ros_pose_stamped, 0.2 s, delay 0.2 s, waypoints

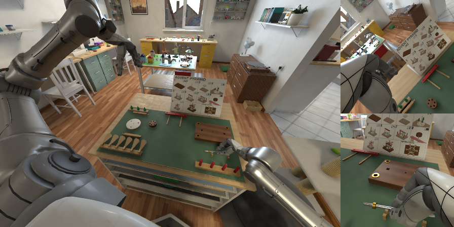R 560 -41 60, -14 50 -85, 96 28 0, 0, tips 17 40 134, 18 58 136, 7 47 71, -11 45 64. L 508 443 459, 0 0 -100, -100 0 0, 104, tips 9 10 133, 25 -112 135, 7 -113 135, -11 -113 131. Base. Camera 129 41 647, 66 35 -66, 47 -88 0
right_pose: {position: {x: 0.5602, y: -0.0407, z: 0.0600}, orientation: {x: -0.578, y: -0.769, z: -0.163, w: 0.217}}
right_gripper: {position: 0.0000}
right_thumb: {thumb_x: 0.0168, thumb_y: 0.0397, thumb_z: 0.1338}
right_index: {index_x: 0.0181, index_y: 0.0575, index_z: 0.1360}
right_middle: {middle_x: 0.0069, middle_y: 0.0473, middle_z: 0.0712}
right_ring: {ring_x: -0.0108, ring_y: 0.0453, ring_z: 0.0639}
left_pose: {position: {x: 0.5084, y: 0.4433, z: 0.4593}, orientation: {x: 0.707, y: -0.707, z: 0.000, w: 0.001}}
left_gripper: {position: 0.1037}
left_thumb: {thumb_x: 0.0088, thumb_y: 0.0099, thumb_z: 0.1331}
left_index: {index_x: 0.0249, index_y: -0.1125, index_z: 0.1348}
left_middle: {middle_x: 0.0065, middle_y: -0.1126, middle_z: 0.1353}
left_ring: {ring_x: -0.0113, ring_y: -0.1133, ring_z: 0.1313}
base: {forward: 0.0000, left: 0.0000, turn_left: 0.000}

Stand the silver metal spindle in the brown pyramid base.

right_pose: {position: {x: 0.5881, y: -0.0290, z: 0.0944}, orientation: {x: -0.579, y: -0.806, z: -0.088, w: 0.082}}
right_thumb: {thumb_x: 0.0173, thumb_y: 0.0462, thumb_z: 0.1323}
right_index: {index_x: 0.0186, index_y: 0.0510, index_z: 0.1335}
right_middle: {middle_x: 0.0069, middle_y: 0.0474, middle_z: 0.0716}
right_ring: {ring_x: -0.0107, ring_y: 0.0440, ring_z: 0.0642}
left_pose: {position: {x: 0.5088, y: 0.4439, z: 0.4588}, orientation: {x: 0.707, y: -0.707, z: 0.000, w: 0.001}}
base: {forward: 0.0002, left: 0.0002, turn_left: 0.000}
